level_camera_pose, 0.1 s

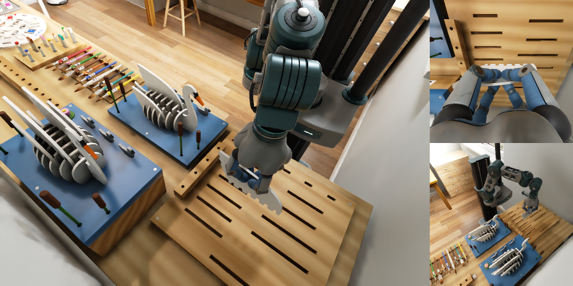R 114 467 265, 0 100 0, 15 0 -99, 8, tips 0 -13 156, 13 0 155, 0 14 156, -14 0 156. Base. Camera 1491, 5 80 60, 100 -7 0
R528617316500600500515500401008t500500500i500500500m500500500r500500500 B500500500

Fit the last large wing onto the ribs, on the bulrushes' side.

R522610328500600500515500401000t500513493i483500490m500482489r518500489
